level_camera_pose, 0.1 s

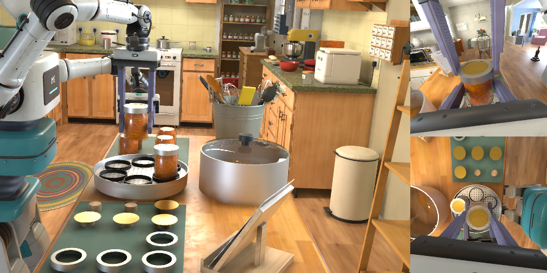R -188 300 1422, 0 100 0, -99 0 12, 72. L -187 360 1401, 6 34 -94, -100 0 -7, 71. Camera 561, 1 26 97, 100 -5 0
R453575606500600500401500512072 L453590600506534406400500493071

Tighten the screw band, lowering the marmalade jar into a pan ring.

R453575606500600500401500513063 L453590600506534406400500493108
